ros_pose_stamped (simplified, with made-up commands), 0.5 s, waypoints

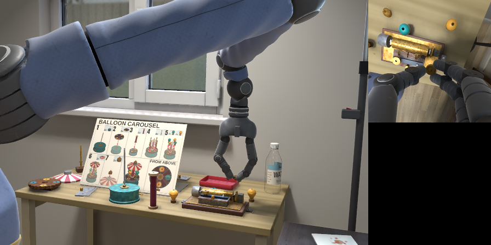R 785 -405 118, 0 1 -100, 28 -96 -1, 10, tips 0 -18 176, 15 16 178, -15 11 177. Camera -419 -803 446, 89 43 -14, 43 -90 2
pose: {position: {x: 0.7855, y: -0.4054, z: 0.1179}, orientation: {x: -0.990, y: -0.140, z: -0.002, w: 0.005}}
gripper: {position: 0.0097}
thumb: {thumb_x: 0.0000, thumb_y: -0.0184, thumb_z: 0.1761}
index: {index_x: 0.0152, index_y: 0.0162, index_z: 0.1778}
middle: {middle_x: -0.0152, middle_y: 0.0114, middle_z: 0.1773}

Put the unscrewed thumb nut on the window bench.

pose: {position: {x: 0.8379, y: -0.4693, z: 0.1079}, orientation: {x: -0.978, y: 0.210, z: 0.000, w: 0.006}}
gripper: {position: 0.0000}
thumb: {thumb_x: 0.0000, thumb_y: -0.0144, thumb_z: 0.1745}
index: {index_x: 0.0152, index_y: 0.0108, index_z: 0.1760}
middle: {middle_x: -0.0152, middle_y: 0.0091, middle_z: 0.1763}
